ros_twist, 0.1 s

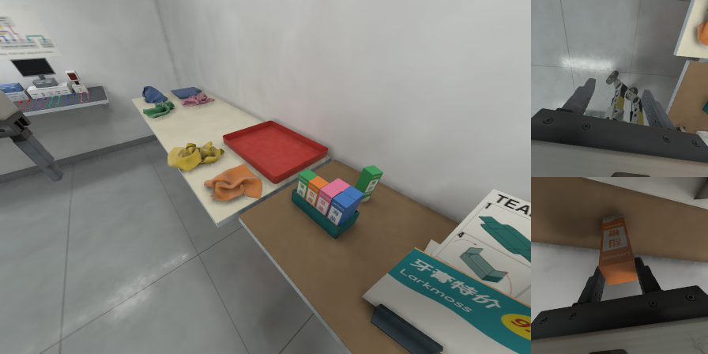R 308 -769 944, 31 -16 -94, 45 89 0, 47. L 333 387 1167, 0 0 -100, 50 -87 0, 75. Base. Head 0 40. Camera 125 0 1350, 77 0 -64, 0 -100 0

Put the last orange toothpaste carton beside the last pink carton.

right_twist: {linear: {x: 0.031, y: 0.031, z: 0.100}, angular: {x: 0.00, y: 0.00, z: 0.00}}
right_gripper: {position: 0.042}
left_twist: {linear: {x: 0.000, y: 0.000, z: 0.000}, angular: {x: 0.00, y: 0.00, z: 0.00}}
left_gripper: {position: 0.075}
cmd_vel: {linear: {x: 0.000, y: 0.000}, angular: {z: 0.00}}
head: {pan: 0.00, tilt: 0.00}
